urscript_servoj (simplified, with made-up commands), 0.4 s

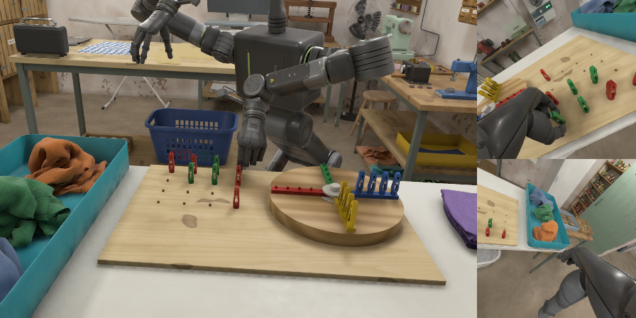R joints 135 53 -90 121 -90 90 -112, 437 -186 273, 0 0 -100, 100 0 0, 96, tips 15 -12 123, 21 106 124, 4 106 125, -13 107 122, -28 104 102. L joints 121 43 -122 126 56 -80 129, 481 193 39, 10 -12 -99, -79 -61 0, 11, tips 16 -28 125, 16 -65 126, 6 -43 74, -10 -41 66, -22 -39 60. Torso joints 189. Base. Camera 1253 773 510, -72 -55 -42, -62 78 4
right: servoj([2.3628, 0.9276, -1.5644, 2.1082, -1.5759, 1.5726, -1.9601])
right: rq_move(0)
right: set_thumb([0.015, -0.012, 0.123])
right: set_index([0.021, 0.106, 0.124])
right: set_middle([0.004, 0.106, 0.125])
right: set_ring([-0.013, 0.107, 0.122])
right: set_little([-0.028, 0.104, 0.102])
left: servoj([2.1062, 0.7491, -2.1301, 2.2002, 0.9795, -1.4035, 2.2595])
left: rq_move(226)
left: set_thumb([0.016, -0.028, 0.125])
left: set_index([0.016, -0.065, 0.126])
left: set_middle([0.006, -0.043, 0.074])
left: set_ring([-0.010, -0.041, 0.066])
left: set_little([-0.022, -0.039, 0.060])
set_torso([0.189])
set_base([0.000, 0.000, 0.0000])

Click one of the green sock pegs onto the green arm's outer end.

left: servoj([2.0968, 0.7493, -2.1336, 2.2002, 0.9679, -1.4019, 2.2659])
left: rq_move(255)
left: set_thumb([0.015, -0.036, 0.125])
left: set_index([0.017, -0.055, 0.126])
left: set_middle([0.006, -0.043, 0.075])
left: set_little([-0.022, -0.039, 0.059])
set_base([0.000, 0.000, 0.0001])
